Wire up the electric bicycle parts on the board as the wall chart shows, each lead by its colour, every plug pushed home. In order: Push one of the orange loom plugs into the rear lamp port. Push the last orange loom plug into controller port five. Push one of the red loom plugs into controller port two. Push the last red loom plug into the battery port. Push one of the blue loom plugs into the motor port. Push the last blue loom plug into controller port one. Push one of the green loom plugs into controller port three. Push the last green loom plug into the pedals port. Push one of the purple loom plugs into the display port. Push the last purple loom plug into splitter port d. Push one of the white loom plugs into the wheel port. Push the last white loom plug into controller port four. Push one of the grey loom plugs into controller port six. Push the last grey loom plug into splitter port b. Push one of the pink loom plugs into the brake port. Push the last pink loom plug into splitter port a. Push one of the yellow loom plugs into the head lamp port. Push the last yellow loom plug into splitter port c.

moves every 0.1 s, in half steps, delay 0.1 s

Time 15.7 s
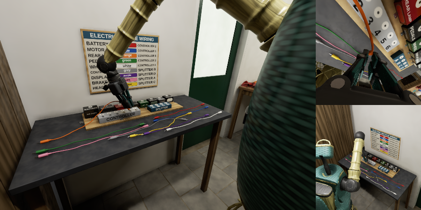C522 R462572429535593516542470586011e522430401

R491498515507522532500
R493500515507522530500
R493500517509522530500
R493500515509522532500
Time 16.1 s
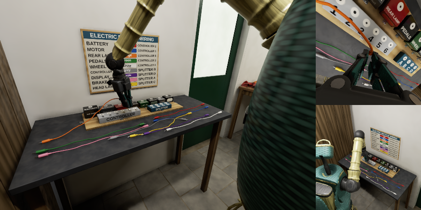C522 R460572432513598518564478574011e526423398

R495500515509522532500
R497502516509522530500
R495504519509522530500
R490504525507520530500
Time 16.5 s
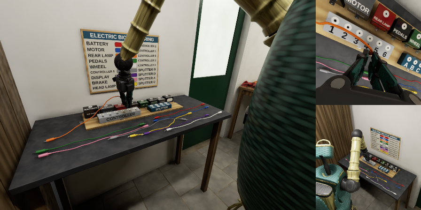C522 R459573436496597523577488562011e527420393

R473504548506514521500
R456504575504508513500
R447506590501504506500
R447504590e499542573
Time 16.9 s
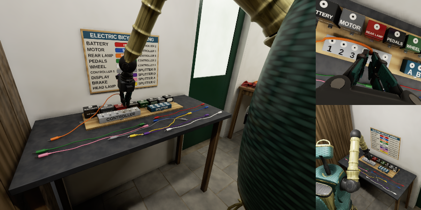C522 R453573446483594528585499553011e524422393

R454500575e499538563
R463498558502500500500e498532546
R475498540
R483498525
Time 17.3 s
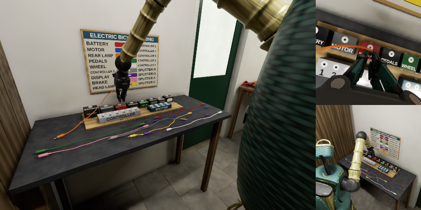C522 R444574462483594528585500553011e524430406

R494498513
hold
hold
hold
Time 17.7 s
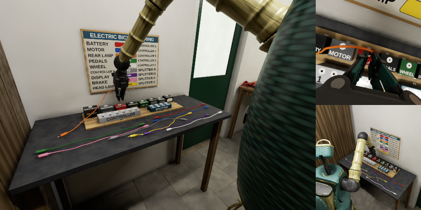C522 R442574466483594528585500553011e524432409

hold
hold
hold
R500502498
R500506498502500500500
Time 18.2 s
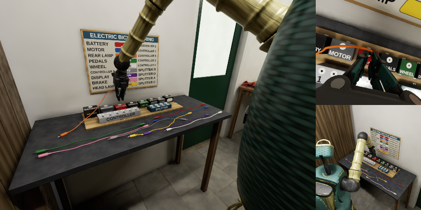C522 R442574466483594529585500553011e524432409

R500510498
R501510496502500500500
R501510496504500501500
R501510496
